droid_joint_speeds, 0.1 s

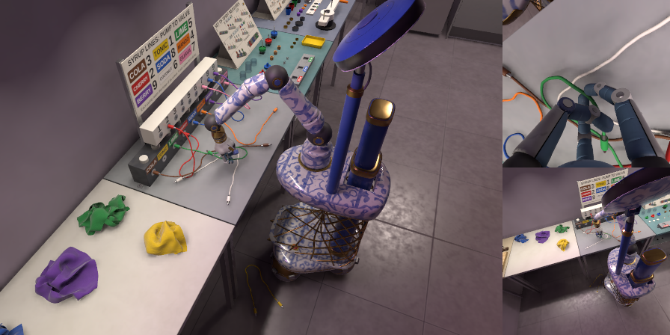R joints -11 31 18 103 -12 64 -1, 424 161 900, -21 -15 -97, 78 56 -26, 14, tips 0 28 101, 9 0 144, -9 0 144. Torso joints 497. Base. Camera -143 1226 2169, 27 -62 -74, -92 -39 -1

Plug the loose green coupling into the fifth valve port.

[-0.07, 0.13, 0.02, 0.01, -0.13, -0.12, -0.10, 1.00, 0.000, 0.000, 0.000, 0.000, 0.000, 0.000, 0.000, 0.000, 0.000, 0.000, 0.000, 0.000, 0.00]
